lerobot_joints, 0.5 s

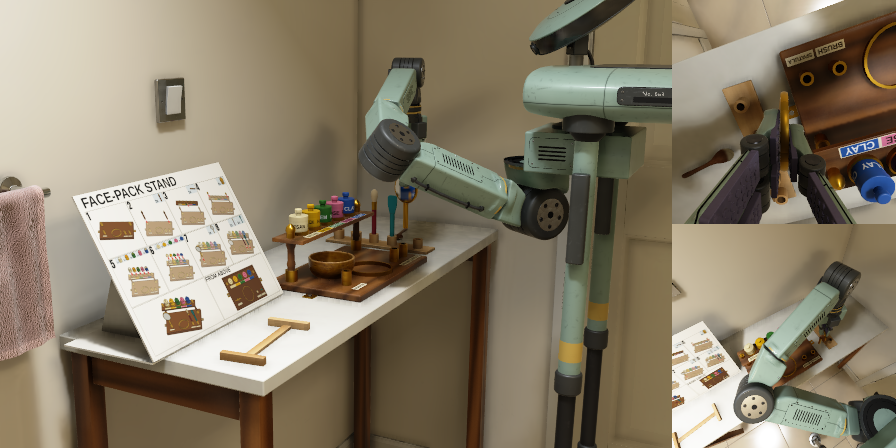R joints -53 110 55 119 54 108 -58, 547 -75 991, 0 0 -100, 33 94 0, 5. Torso joints 544. Base. Camera -208 1742 1324, 45 -87 -22, -89 -46 0
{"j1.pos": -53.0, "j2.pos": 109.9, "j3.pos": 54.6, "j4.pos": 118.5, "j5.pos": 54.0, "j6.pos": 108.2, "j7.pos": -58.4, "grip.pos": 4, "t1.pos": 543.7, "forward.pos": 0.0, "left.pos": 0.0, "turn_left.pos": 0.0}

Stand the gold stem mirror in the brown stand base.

{"j1.pos": -68.7, "j2.pos": 108.6, "j3.pos": 53.4, "j4.pos": 119.5, "j5.pos": 53.8, "j6.pos": 109.5, "j7.pos": -22.4, "grip.pos": 0, "t1.pos": 543.4, "forward.pos": -0.1, "left.pos": 0.2, "turn_left.pos": 0.0}
